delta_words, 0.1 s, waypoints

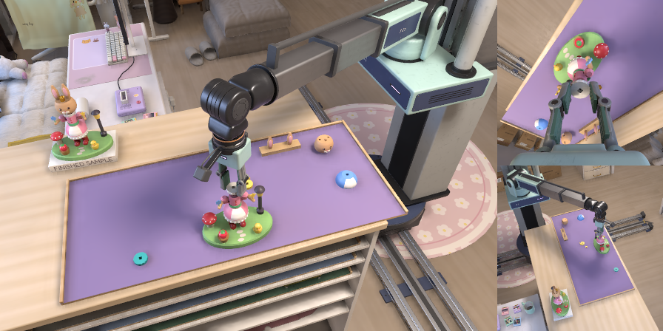R -60 669 601, -1 100 0, -86 -1 51, 30. Base. Camera 1669, -3 71 70, 100 4 0

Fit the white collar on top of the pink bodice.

R down 4 cw 1 close 30 B500500500
